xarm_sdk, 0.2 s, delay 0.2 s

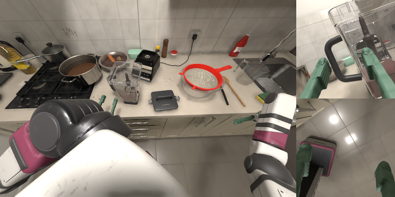R 562 -212 91, 0 0 -100, 0 -100 0, 100. L 183 407 144, 84 43 34, 49 -86 -12, 51. Camera 103 49 583, 42 39 -82, 68 -73 0
right.set_servo_cartesian([561.9, -212.1, 90.8, -180.0, 0.0, 0.0])
right.set_gripper_position(850)
left.set_servo_cartesian([182.5, 407.1, 144.3, -18.8, -68.9, -132.8])
left.set_gripper_position(430)

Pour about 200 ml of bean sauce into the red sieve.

right.set_servo_cartesian([562.2, -211.9, 90.7, -180.0, 0.0, 0.0])
left.set_servo_cartesian([181.3, 457.6, 117.3, 7.8, -74.6, -151.9])
